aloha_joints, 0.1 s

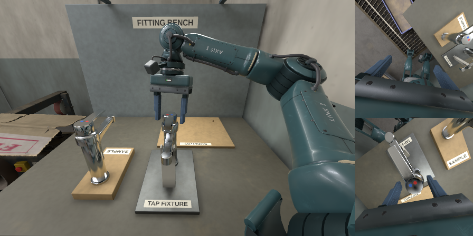R joints 127 52 -104 90 -56 105 -84, 429 -264 187, -12 15 -98, 81 59 0, 66. L joints 158 21 -126 77 -31 104 -138, 391 143 336, 0 0 -100, 0 -100 0, 110. Torso joints 260. Base. Head -36 26. Camera 104 -54 370, 73 -53 -43, -59 -81 0
[2.755, 0.374, -2.198, 1.340, -0.548, 1.821, -2.405, 1.00, 2.217, 0.908, -1.816, 1.579, -0.973, 1.827, -1.472, 0.60, 0.260, 0.000, 0.000, 0.000, -0.630, 0.445]

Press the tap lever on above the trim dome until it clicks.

[2.756, 0.375, -2.198, 1.341, -0.548, 1.821, -2.405, 1.00, 2.243, 0.883, -1.793, 1.534, -0.951, 1.877, -1.468, 0.60, 0.260, 0.000, 0.000, 0.000, -0.629, 0.445]
